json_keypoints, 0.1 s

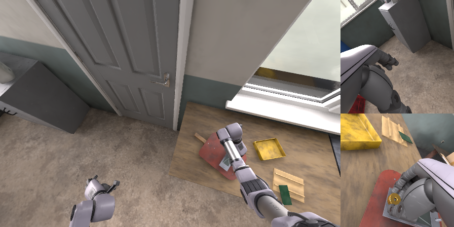R 281 -488 59, 1 0 -100, -91 -41 -1, 18, tips 15 29 124, 22 63 126, 5 62 125, -11 40 64, -27 37 58. L 294 325 179, 13 1 -99, -61 -79 -9, 96, tips 15 12 123, 26 -105 124, 5 -106 125, -16 -106 122, -40 -102 103. Base. Head -15 63. Camera 221 -16 953, 44 -12 -89, -26 -97 0
{"right": {"points": [280.3, -488.4, 179.2, 298.4, -480.3, 59.3, 263.4, -496.1, 59.1], "thumb": [14.8, 28.9, 124.3], "index": [21.8, 62.8, 125.7], "middle": [5.0, 61.9, 125.1], "ring": [-11.4, 40.3, 64.4], "little": [-27.0, 37.4, 58.1]}, "left": {"points": [279.1, 322.7, 297.9, 258.6, 279.0, 173.7, 329.7, 370.1, 184.0], "thumb": [15.0, 12.0, 123.1], "index": [25.9, -105.4, 124.4], "middle": [5.0, -106.2, 125.3], "ring": [-16.1, -106.4, 121.7], "little": [-39.7, -102.0, 103.2]}, "base": [0.0, 0.0, 0.000], "head": [-0.261, 1.099]}

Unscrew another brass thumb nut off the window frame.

{"right": {"points": [279.4, -487.4, 176.2, 286.9, -479.1, 56.2, 272.9, -497.0, 56.2], "thumb": [16.8, 50.8, 116.6], "index": [20.9, 50.9, 122.1], "middle": [5.0, 53.3, 121.4], "ring": [-11.4, 40.3, 61.4], "little": [-27.0, 37.4, 56.1]}, "left": {"points": [278.6, 323.1, 298.0, 258.1, 279.5, 173.8, 329.2, 370.5, 184.2]}, "base": [-0.1, -0.1, 0.000]}
